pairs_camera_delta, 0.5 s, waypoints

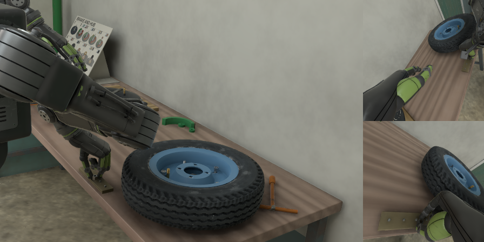R -237 146 1245, -7 93 35, 99 3 12, 2, tips 15 33 125, 16 57 126, 6 44 74, -10 40 66, -21 39 59. L -391 -158 1385, -7 94 33, -100 -6 -2, 32, tips 68 -88 86, 32 -130 110, 5 -139 115, -21 -130 111, -46 -110 96. Base. Camera 607, 7 -94 -34

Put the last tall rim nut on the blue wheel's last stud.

R: position x=+1 y=-12 z=-4 rotation rx=-0.1 ry=-0.1 rz=+0.1 grip=-2 thumb thumb_x=+1 thumb_y=+9 thumb_z=-3 index index_x=+1 index_y=-8 index_z=-3 middle middle_x=+0 middle_y=+0 middle_z=-5 ring ring_x=+0 ring_y=+0 ring_z=-5 little little_x=+1 little_y=+1 little_z=-4 | L: position x=+0 y=+0 z=+0 grip=+1 thumb thumb_x=+0 thumb_y=+1 thumb_z=+0 index index_x=+0 index_y=-1 index_z=-1 middle middle_x=+0 middle_y=+0 middle_z=+1 little little_x=+0 little_y=-1 little_z=-1 | base forward=+0 left=+0 turn_left=+0.0
